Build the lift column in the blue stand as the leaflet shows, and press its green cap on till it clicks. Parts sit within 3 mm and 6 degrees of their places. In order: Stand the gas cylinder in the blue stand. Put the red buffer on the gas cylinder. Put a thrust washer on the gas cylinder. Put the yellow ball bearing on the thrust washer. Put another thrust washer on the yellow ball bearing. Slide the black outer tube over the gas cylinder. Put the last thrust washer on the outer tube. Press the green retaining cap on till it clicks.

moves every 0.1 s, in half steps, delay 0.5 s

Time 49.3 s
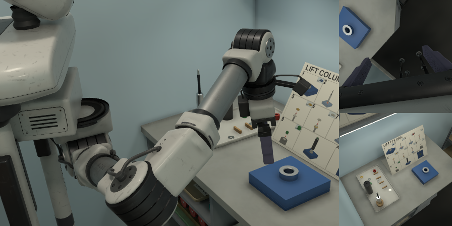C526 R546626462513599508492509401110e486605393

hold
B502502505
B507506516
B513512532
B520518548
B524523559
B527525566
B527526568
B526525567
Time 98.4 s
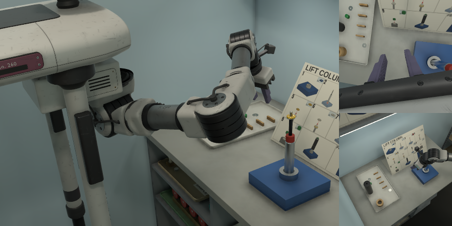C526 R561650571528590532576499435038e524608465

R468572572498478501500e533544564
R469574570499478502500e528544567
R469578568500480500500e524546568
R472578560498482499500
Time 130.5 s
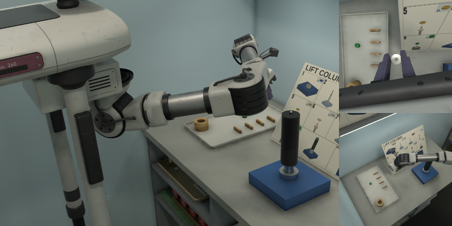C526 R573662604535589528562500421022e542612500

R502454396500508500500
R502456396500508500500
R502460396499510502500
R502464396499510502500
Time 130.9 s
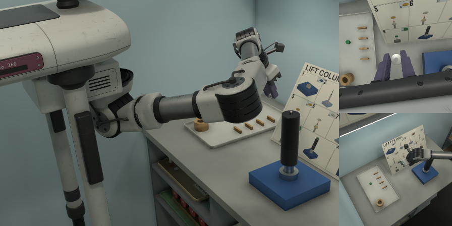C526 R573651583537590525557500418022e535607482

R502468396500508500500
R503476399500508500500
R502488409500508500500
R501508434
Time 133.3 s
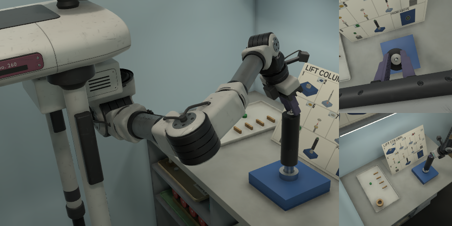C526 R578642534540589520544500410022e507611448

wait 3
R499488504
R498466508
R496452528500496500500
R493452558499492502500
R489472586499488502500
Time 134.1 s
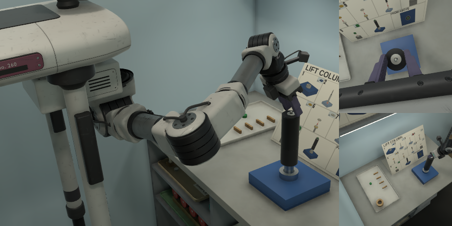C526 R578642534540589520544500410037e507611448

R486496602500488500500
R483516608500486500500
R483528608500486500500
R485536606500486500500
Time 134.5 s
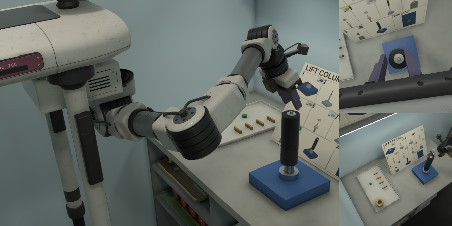C526 R578636536540589520545500411037e509608450

R486542602502488501500
R484544602502488501500
R485546600500488500500
R485550600500486500500
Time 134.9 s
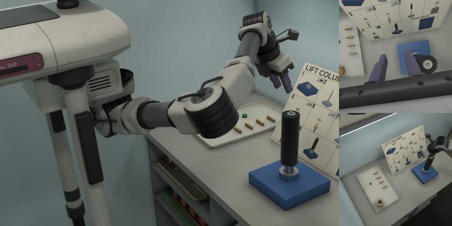C526 R575634557537590523553500415037e520603462

R485552598501486498500
R486552596501488498500
R484554595500488500500
R485556594502488501500
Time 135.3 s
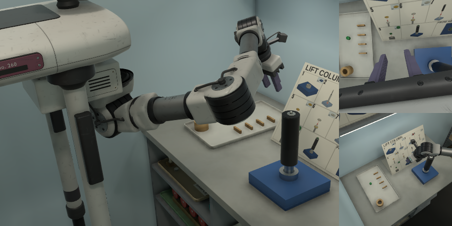C526 R572643579535590527561500421037e530603476

R485558594502488501500
R487558592500488500500
R485560592500488500500
R486562590501488498500
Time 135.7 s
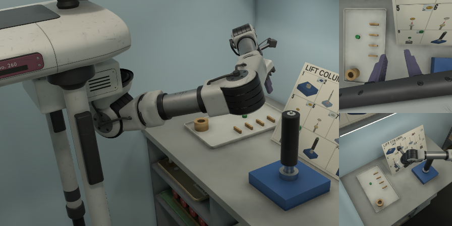C526 R569654600532590529568499427037e539607493

R486564590501488498500
R486566588500490500500
R488570584500490500500
R489572578502490501500
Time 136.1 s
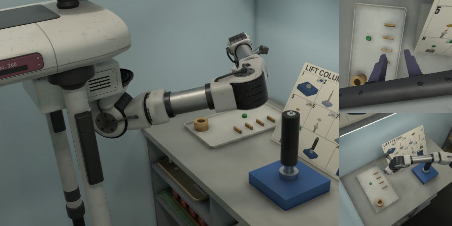C526 R566666620529590532574500433037e544613510

R492570569502492499500
R493564550501494498500
R495554530500496500500
R500536515
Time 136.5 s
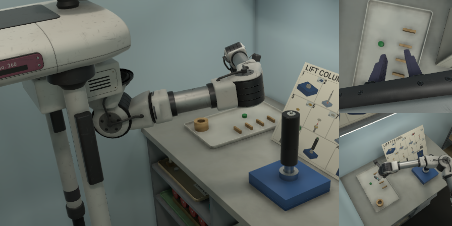C526 R563679639526590534580500440037e545621529

R501516504
hold
hold
hold
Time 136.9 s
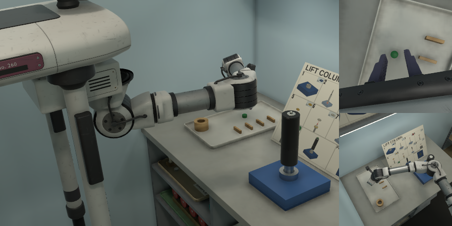C526 R561694654524590536583500445037e542629543

R501502498
R499506496
R497508495
R495508494
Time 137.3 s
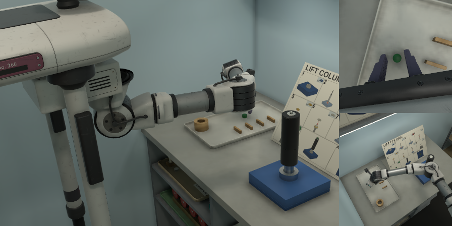C526 R561699655524590536584500445037e542632545

R497510495
R499512496
R501512498
R500510500
R499508502
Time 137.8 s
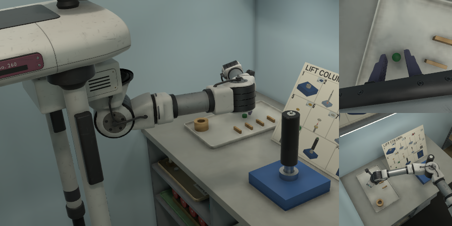C526 R560700655524590536584500445037e542633544

R500506500
R500506500
R500506500
R500506500
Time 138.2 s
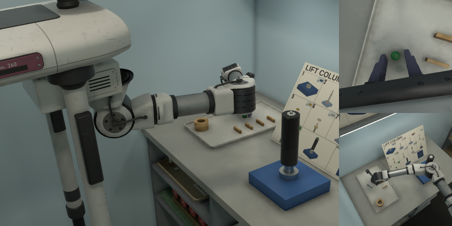C526 R560702654524590536584500445037e542634544

R500508500
R500500500
hold
hold
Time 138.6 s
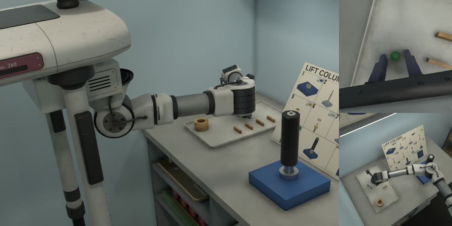C526 R560704654524590536584500445037e542635544

hold
hold
hold
R500500500500500500473
R500502500
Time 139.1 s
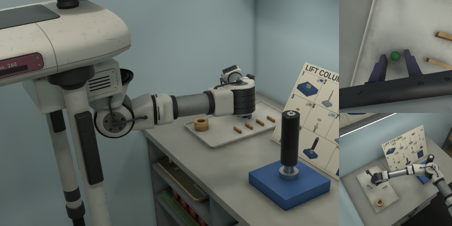C526 R560704654524590536584500445037e542635544

hold
hold
hold
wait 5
R502480492
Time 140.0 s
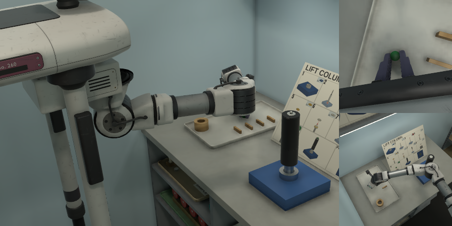C526 R560704654524590536584500445019e542635544

R503458482
R505436464500504500500
R506430445500508500500
R508428429500510500500
R509430419500510500500
R509434415500510500500
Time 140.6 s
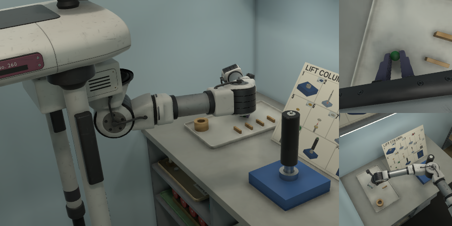C526 R560701653524590536584500445019e542634543

R510436411499510502500
R510440409499512502500
R511442407499512502500
R508444409500512500500
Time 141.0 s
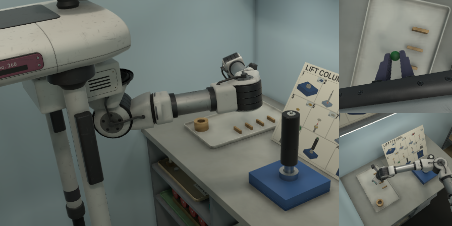C526 R561687640526590535580500441019e545625532

R511444407500512500500
R512446405499512502500
R512448403498512501500
R510450403498512499500
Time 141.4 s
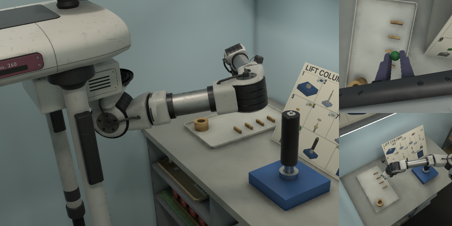C526 R563673622529590533575500434019e545617514

R510450403500512500500
R510450403499512502500
R512452403499512502500
R513454402500512500500
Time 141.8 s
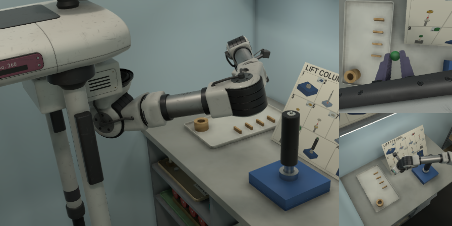C526 R565662602531590531569500428019e540610496

R511454399500512500500
R511456399500512500500
R511460399500514500500
R511464399500514500500
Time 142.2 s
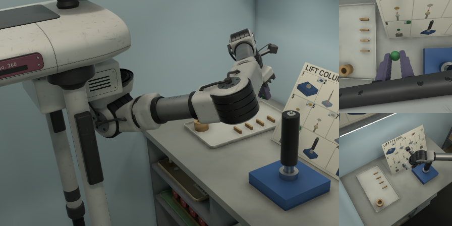C526 R567651581534590527563500422019e532605478

R512468397498512501500
R510478403498512501500
R510490411500512500500
R507508435500508500500
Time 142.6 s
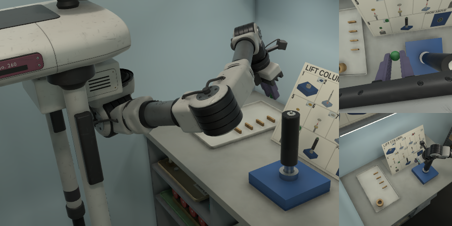C526 R570642560537590525555500417019e521603462

R505520462500504500500
R503518484
hold
hold
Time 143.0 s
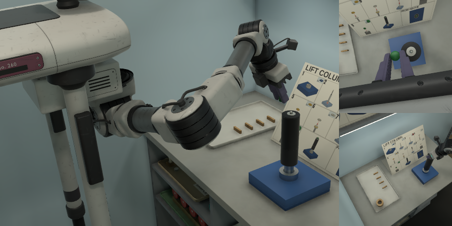C526 R572636537539590520547500411019e505604448

hold
R502502501
R507502504
R511500505
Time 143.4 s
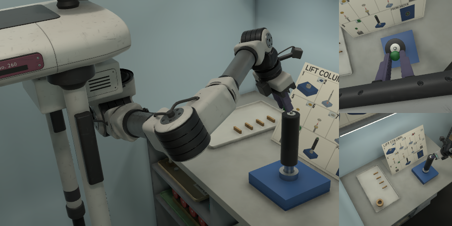C526 R573639531539590520545500411019e502607446

R511500505
R509502505500502500500
R509504505
R509506505
R508508502
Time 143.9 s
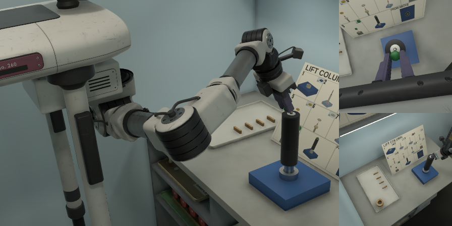C526 R574639532539590520545500411019e503607446

R504508501
R500508500
R498508499
R500508500
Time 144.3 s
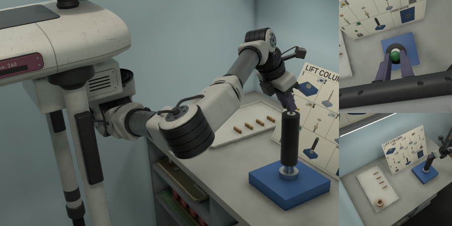C526 R576639533539590519544500410019e505606447

R500506500
R500506500
R500504500
R500506500
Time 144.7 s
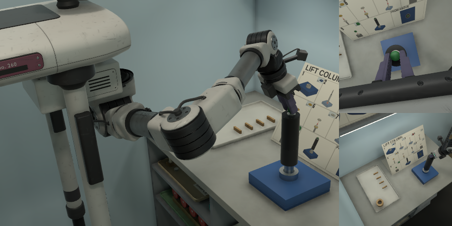C526 R576641533539590519544500410019e505607447

R500508500
R500510500
hold
R500512500
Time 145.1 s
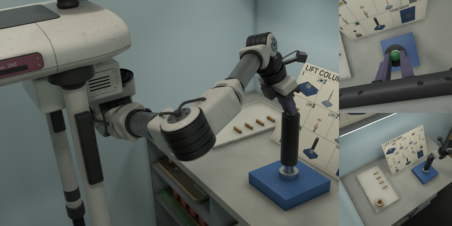C526 R576642533539590520544500410019e505608447

R500512500
R500514500
R502502501499500502500
hold
hold
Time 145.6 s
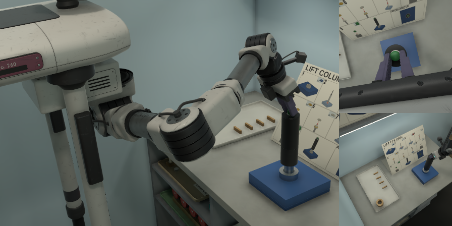C526 R576643533540590520544500410019e505608447

hold
hold
hold
R500500500
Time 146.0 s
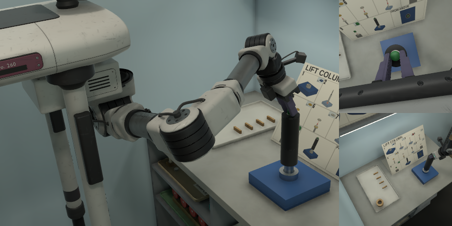C526 R576643533540590520544500410019e505608447

R500498500
R500496500
R500494500
R500492500
R500500500
R498500499
hold
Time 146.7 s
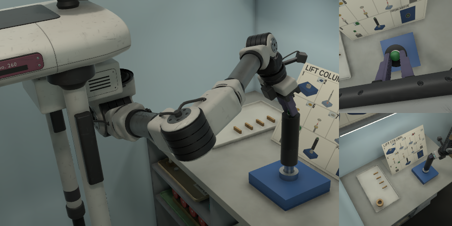C526 R576643533539590520544500410019e505608447

hold
hold
hold
R500500500500500500526
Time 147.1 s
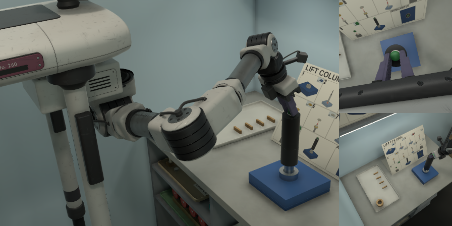C526 R576643533539590519544500410019e505608447

hold
hold
hold
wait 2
R500492500
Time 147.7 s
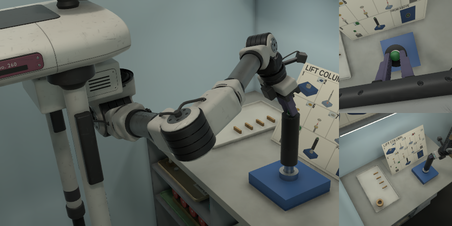C526 R576643533539590520544500410019e505608447

R498472499
R493448496
R484426491
R479414487
R475414486
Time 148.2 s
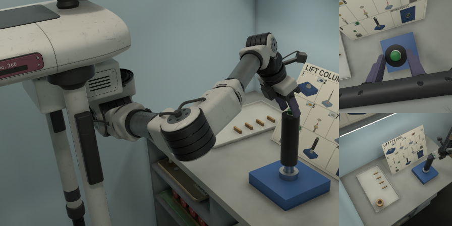C526 R576643533539590520544500410045e505608447

R475426486
R478444489
R483462493
R493482496
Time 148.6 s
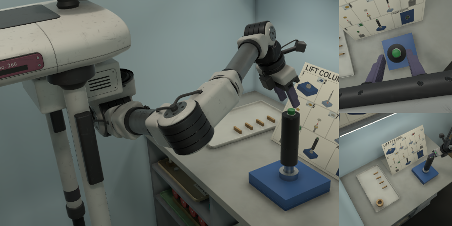C526 R575633532539590520544500410045e504603448

hold
hold
hold
hold
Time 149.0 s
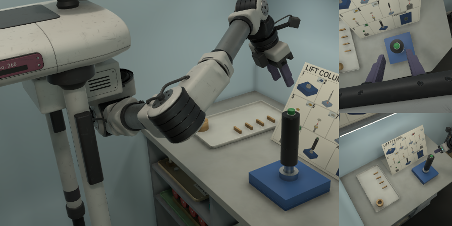C526 R569617530539590520544500410045e500597448

hold
R500500500
hold
hold
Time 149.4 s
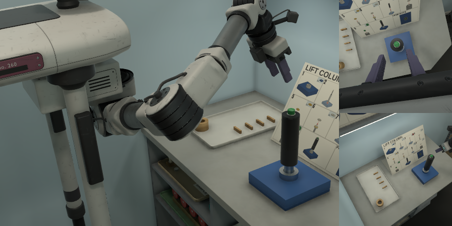C526 R568614529539590519544500410045e499596448

hold
hold
hold
hold
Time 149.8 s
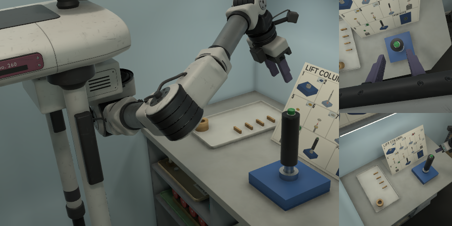C526 R568615529539590519544500410045e499596448

hold
hold
hold
hold
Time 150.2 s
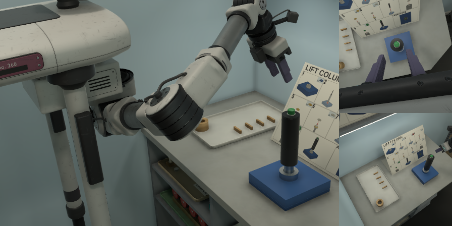C526 R568614529539590519544500410045e499596448

done
